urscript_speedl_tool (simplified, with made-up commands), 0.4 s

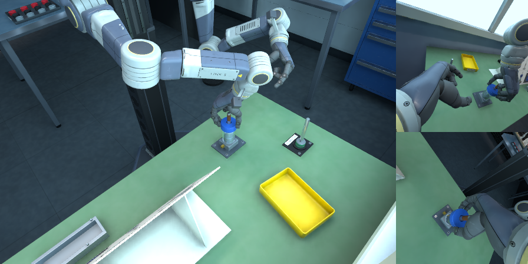R 55 639 627, 16 99 -6, -88 17 45, 47, tips 16 15 124, 24 77 125, 6 77 125, -10 43 56, -22 42 51. L 199 566 752, -61 58 -54, -66 0 75, 38, tips 15 -10 125, 15 -83 125, 6 -43 74, -10 -40 66, -21 -40 60. Base. Camera 751, -5 73 68, 100 7 0

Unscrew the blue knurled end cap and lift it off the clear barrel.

right: speedl(in_tool([-0.002, 0.001, -0.002, 0.00, 0.08, 0.28]), a=5)
right: rq_move(121)
right: set_thumb([0.002, -0.091, 0.023])
right: set_index([0.004, 0.044, 0.007])
right: set_middle([0.003, 0.049, 0.013])
right: set_ring([0.000, 0.000, 0.000])
right: set_little([0.000, 0.000, 0.000])
left: speedl(in_tool([0.000, 0.000, 0.000, 0.00, 0.00, 0.00]), a=5)
left: rq_move(153)
left: set_thumb([0.000, 0.000, 0.000])
left: set_index([0.000, 0.000, 0.000])
left: set_middle([0.000, 0.000, 0.000])
left: set_ring([0.000, 0.000, 0.000])
left: set_little([0.000, 0.000, 0.000])
set_base([0.000, 0.000, 0.000])
